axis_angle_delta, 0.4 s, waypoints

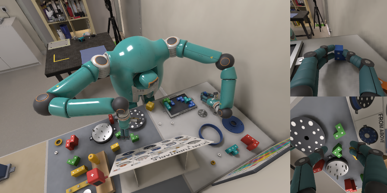R 356 -214 112, 1 0 -100, 88 -48 1, 56, tips 0 -37 146, 12 36 147, -12 36 147. L 286 423 34, -90 27 -35, 29 96 0, 16, tips 0 17 145, 12 -16 146, -12 -16 146. Base. Camera 697 -246 787, -59 25 -76, 41 91 -2

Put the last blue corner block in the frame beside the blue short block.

right position: 0.0 0.0 0.0; gripper: 5.7; thumb: 0.0 -0.1 0.0; index: 0.0 0.0 0.0; middle: 0.0 0.1 0.0
left position: -0.1 0.0 2.2; gripper: 0.1; thumb: 0.0 -1.6 -0.7; index: 0.0 1.4 -0.5; middle: 0.0 1.3 -0.5
base: 0.0 0.0 0.0
